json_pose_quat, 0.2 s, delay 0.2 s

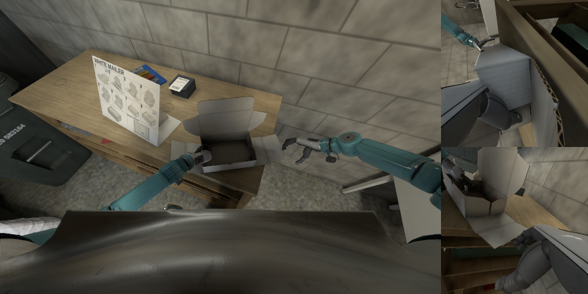R 418 -335 18, -17 33 -93, 83 55 4, 73, tips 15 3 124, 21 91 125, 4 91 125. L 445 84 32, 83 9 -55, -12 99 0, 0, tips 11 -38 124, 21 -51 125, 4 -51 123. Base. Head 0 60. Camera 95 0 640, 51 0 -86, 0 -100 0
{"right": {"position": [0.418, -0.335, 0.018], "rotation": [0.154, -0.460, -0.868, -0.106], "gripper": 0.073, "thumb": [0.015, 0.003, 0.124], "index": [0.021, 0.091, 0.125], "middle": [0.004, 0.091, 0.125]}, "left": {"position": [0.445, 0.084, 0.032], "rotation": [0.474, -0.052, 0.879, 0.025], "gripper": 0.000, "thumb": [0.011, -0.038, 0.124], "index": [0.021, -0.051, 0.125], "middle": [0.004, -0.051, 0.123]}, "base": [0.000, 0.000, 0.000], "head": [0.002, 1.040]}

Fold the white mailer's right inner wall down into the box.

{"right": {"position": [0.411, -0.275, 0.014], "rotation": [0.155, -0.456, -0.870, -0.105]}, "left": {"position": [0.444, 0.085, 0.023], "rotation": [0.506, -0.046, 0.861, 0.033], "thumb": [0.019, -0.068, 0.110], "index": [0.019, -0.032, 0.116], "middle": [0.004, -0.044, 0.120]}, "base": [0.000, 0.000, -0.001]}
